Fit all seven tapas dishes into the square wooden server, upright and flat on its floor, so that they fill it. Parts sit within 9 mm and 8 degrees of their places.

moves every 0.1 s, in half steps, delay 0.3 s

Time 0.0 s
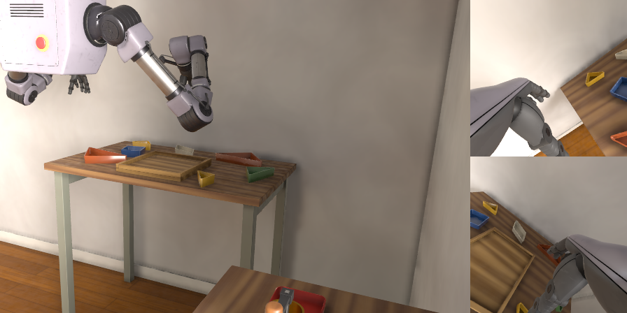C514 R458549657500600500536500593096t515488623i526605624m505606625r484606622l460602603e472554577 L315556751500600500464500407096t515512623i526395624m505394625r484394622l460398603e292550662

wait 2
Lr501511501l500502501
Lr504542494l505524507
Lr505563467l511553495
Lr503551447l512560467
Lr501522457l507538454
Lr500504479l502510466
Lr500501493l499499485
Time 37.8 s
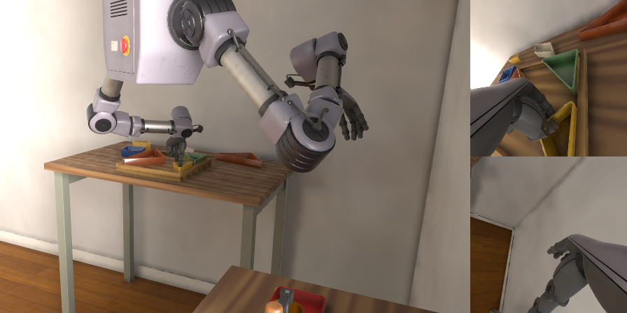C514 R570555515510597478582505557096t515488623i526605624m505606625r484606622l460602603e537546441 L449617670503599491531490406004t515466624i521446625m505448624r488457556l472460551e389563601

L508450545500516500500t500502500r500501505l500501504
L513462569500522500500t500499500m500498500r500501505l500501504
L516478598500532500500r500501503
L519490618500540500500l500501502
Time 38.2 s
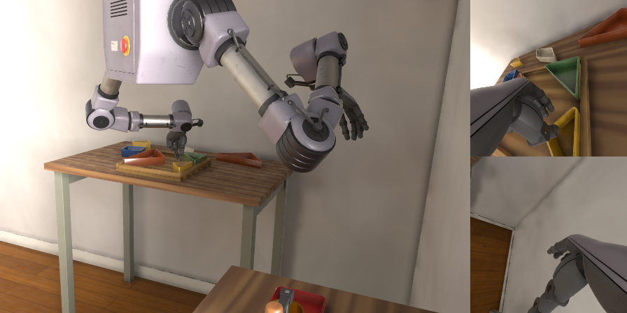C514 R570555515510597478582505557096t515488623i526605624m505606625r484606622l460602603e537546441 L449609673503600491528490404027t515475624i522432625m505434625r488458562l473461555e386557609

L522496628500544500500
L523498634500546500500
L522498630502546500500
L520500624502544500500
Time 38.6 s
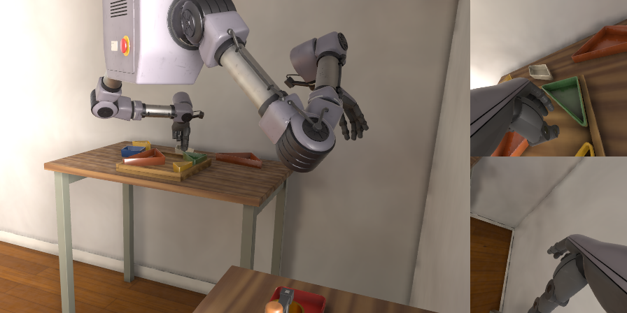C514 R570555515510597478582505557096t515488623i526605624m505606625r484606622l460602603e537546441 L453605694500599489504489401026t515474624i522432625m505433625r489460566l473462559e390551624

L518508604502536500500
L515514583502528500500
L510516549502518500500
L506516525502510500500
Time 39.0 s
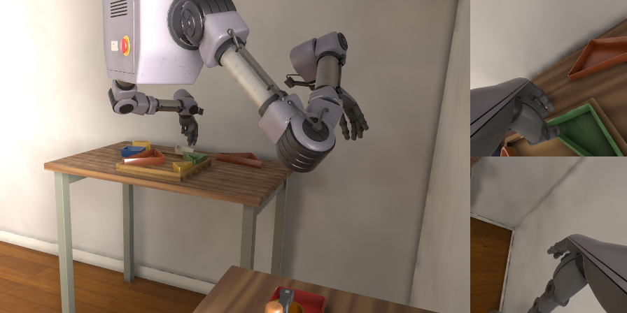C514 R570555515510597478582505557096t515488623i526605624m505606625r484606622l460602603e537546441 L457605720497599489473489404026t515474624i522432625m505433625r489460566l473463559e408549635

L503512508
hold
hold
hold
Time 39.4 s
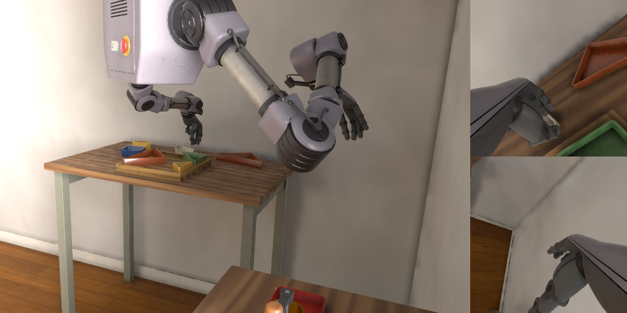C514 R570555515510597478582505557096t515488623i526605624m505606625r484606622l460602603e537546441 L459608729496599490462489408026t515474624i522432625m505433625r489460566l473463559e417547638

hold
hold
B499502499
B495507495
B489514489
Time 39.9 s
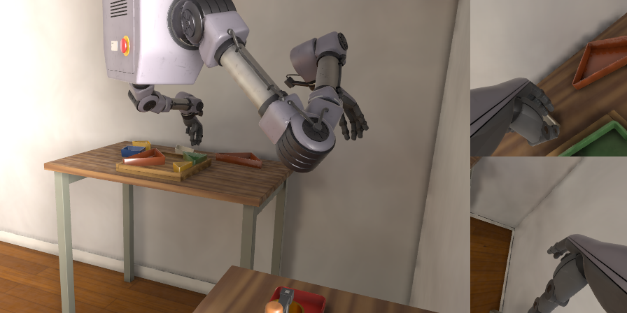C514 R570555515510597478582505557096t515488623i526605624m505606625r484606622l460602603e537546441 L459608729496599491462490408026t515474624i522432625m505433625r489460566l473463559e418547638

B482522484
B476530479
B471537473
B468543468
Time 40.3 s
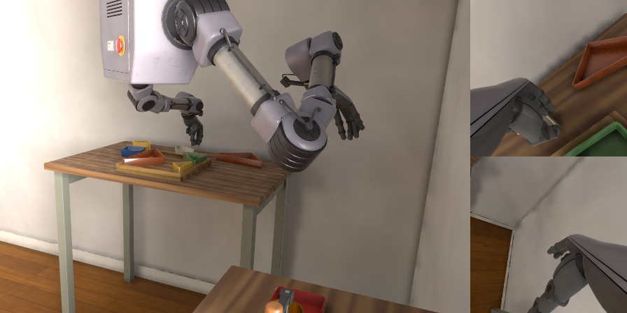C514 R564555513509597478584505555096t515488623i526605624m505606625r484606622l460602603e529546441 L459608731496599491460490409026t515474624i522432625m505433625r489460566l473463559e415547641

B464548464
B461552462
B459555460
B457557458
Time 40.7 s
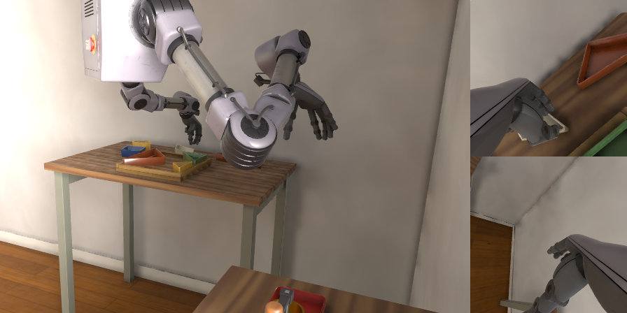C514 R543555511507597477588505547096t515488623i526605624m505606625r484606622l460602603e501546441 L457608736495599491452490413026t515474624i522432625m505433625r489460566l473463559e405547651

B457558457
B457558458
B457558458
B459554460
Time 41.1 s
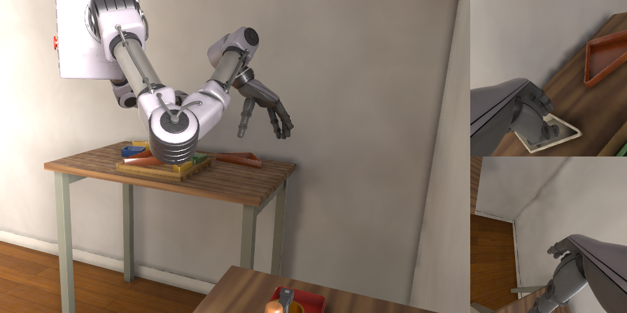C514 R513555510504597477593505536096t515488623i526605624m505606625r484606622l460602603e464546446 L454608745493599492442490419026t515474624i522432625m505433625r489460566l473463559e393547665

B461551462
B465546466
B470540471
B474534475
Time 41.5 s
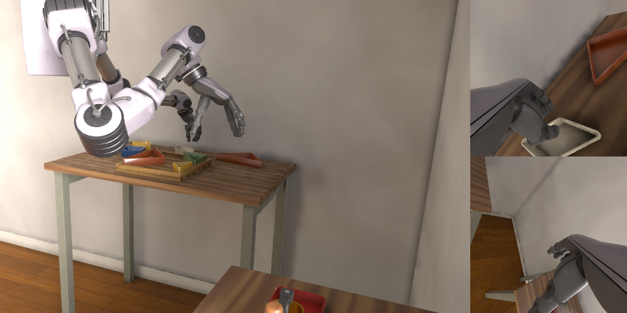C514 R485555513502597476597505525096t515488623i526605624m505606625r484606622l460602603e428546455 L454608752493599493433490426026t515474624i522432625m505433625r489460566l473463559e384547681

B478528479
B484520485
B490511490
B496504496
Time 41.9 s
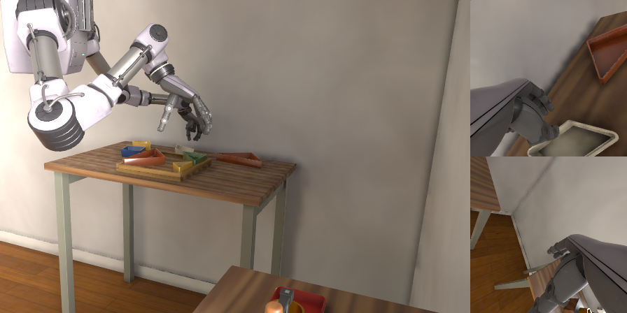C514 R466555517500597476598505518096t515488623i526605624m505606625r484606622l460602603e406546463 L453608758492599493428490432026t515474624i522432625m505433625r489460566l473463559e378547692

hold
hold
hold
hold
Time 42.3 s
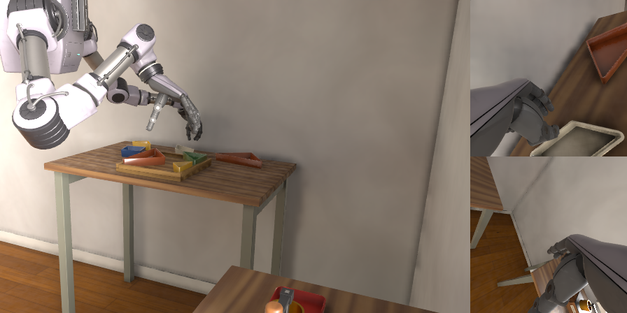C514 R463555517499597476599505516096t515488623i526605624m505606625r484606622l460602603e401546465 L454608758492599493427490433026t515474624i522432625m505433625r489460566l473463559e377547694

L498502500
L490508499t500496500i500503500m500504500
L480516498500498500500t500495500i500505500m500505500
L478528498m500505500
L484538499498498500500t500496500i500505500m500505500
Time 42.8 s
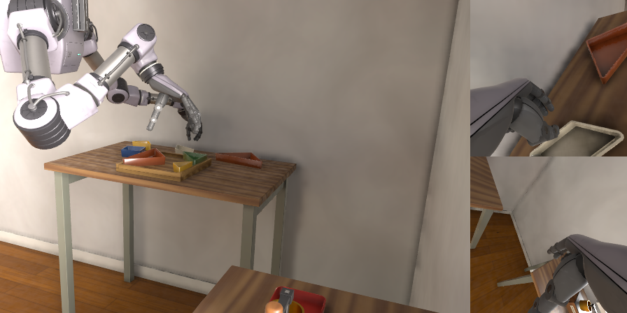C514 R463555517499597476599505516096t515488623i526605624m505606625r484606622l460602603e401546465 L453609759492599493427490433025t515473624i522433625m505434625r489460566l473463559e376548694

L494544500t500496500i500505500m500505500
L500542500t500496500i500505500m500505500
L500532500t500496500i500505500m500505500
L500522500t500496500i500505500m500505500
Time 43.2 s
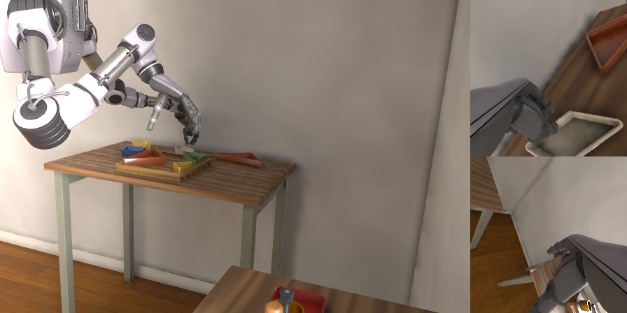C514 R463555517499597476599505516096t515488623i526605624m505606625r484606622l460602603e401546465 L450616758492599492427489432013t515467624i522439625m505440626r489460566l473463559e376549693

L500512500t500496500i500505500m500506500
L500506500t500496500i499506500m500501500
Lt500494498i500503499m500503498
Lt502479491i499509495m500509494r500500498l500499498
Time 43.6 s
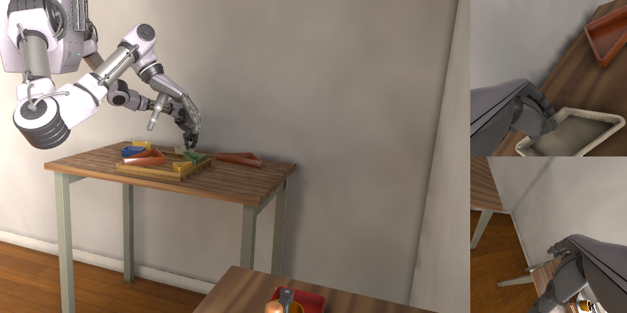C514 R463555517499597476599505516096t515488623i526605624m505606625r484606622l460602603e401546465 L450621758492599492427489432003t515463625i521445626m505446626r489460566l473463559e379550691

Lt505466483i499515492m500516491r500500497l500500497
Lt506464480i499518491m500517490
Li498519491m500518490r500500497l500500498
Lr500500497l500500498
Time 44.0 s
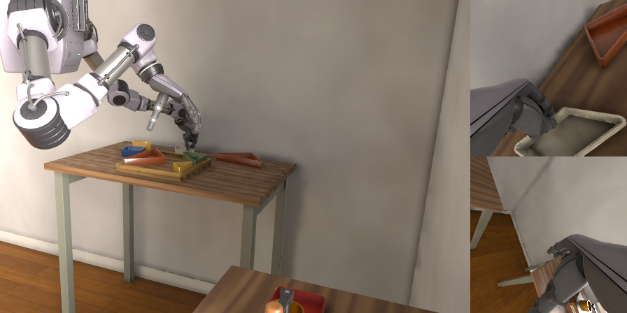C514 R463555517499597476599505516096t515488623i526605624m505606625r484606622l460602603e401546465 L450621758492599492427489432000t515461624i521447625m505447625r489460564l473462558e379550691

L500498500l500500498
L500490500r500500497l500500498
L500478500
L500456502r500499497l500499498
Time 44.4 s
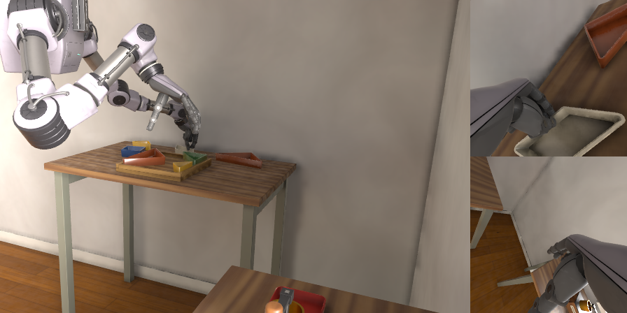C514 R463555517499597476599505516096t515488623i526605624m505606625r484606622l460602603e401546465 L450621758492599493427489432000t515460624i521447625m505448625r489460560l473462555e379550691

L498440500
L495428490500496500500
L488428473498490502500m500517490r500499499l500499498
L476448446496482504500
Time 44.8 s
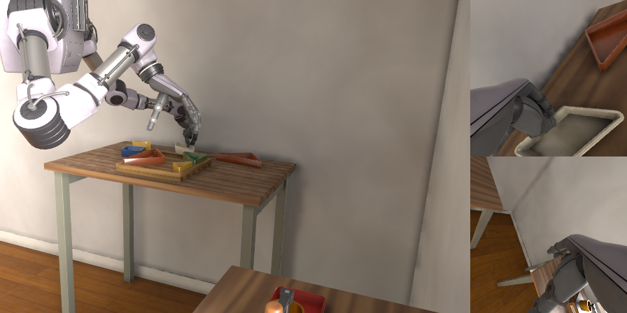C514 R463555517499597476599505516096t515488623i526605624m505606625r484606622l460602603e401546465 L450614758492599493427490432000t515460624i521446625m505448625r488459557l473462553e374549693

L468466421494474506500
L458486400491466507500
L454494394490464505500
L459504406492468505500
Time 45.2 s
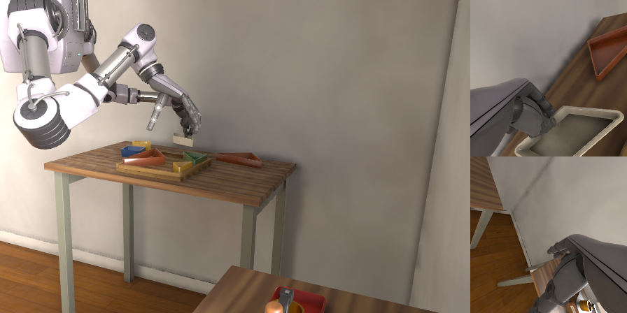C514 R463555517499597476599505516096t515488623i526605624m505606625r484606622l460602603e401546465 L445603748492599490436487424000t515460624i521446625m505448625r488458556l472461551e360547697

L466506423492474505500
L480510450494482504500
L490512473496490502500
L497508492
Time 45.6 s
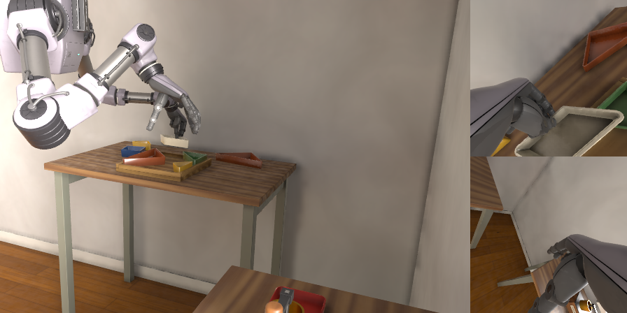C514 R463555517499597476599505516096t515488623i526605624m505606625r484606622l460602603e401546465 L437602729491598484455481413000t515460624i521446625m505448625r488458556l472461551e350550694

L500502498
hold
hold
L500502500502504498500
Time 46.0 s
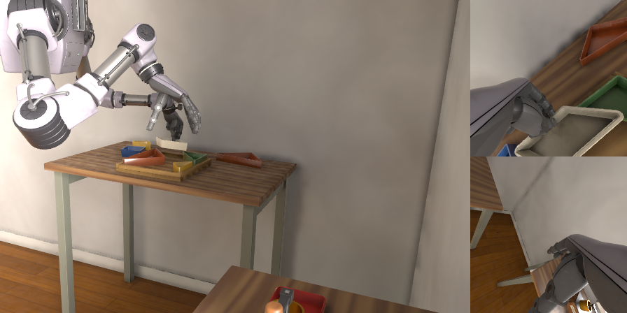C514 R463555517499597476599505516096t515488623i526605624m505606625r484606622l460602603e401546465 L435604725491598482459480411000t515460624i521446625m505448625r488458556l472461551e349552692

L500504500506506496500
L498508498506508496500
L498514498506506496500
L500520500504504496500
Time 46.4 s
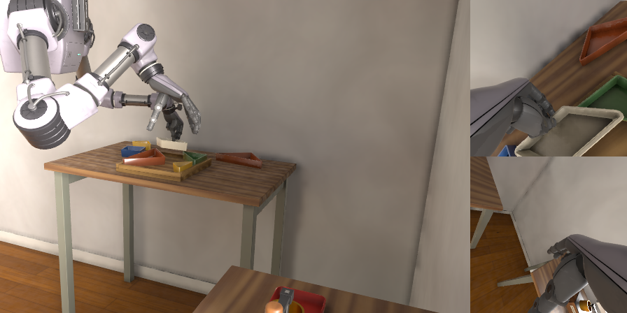C514 R463555517499597476599505516096t515488623i526605624m505606625r484606622l460602603e401546465 L435604725492598484457482411000t515460624i521446625m505448625r488458556l472461551e348552691

L502526500
L500532500
L502532500
L500530500
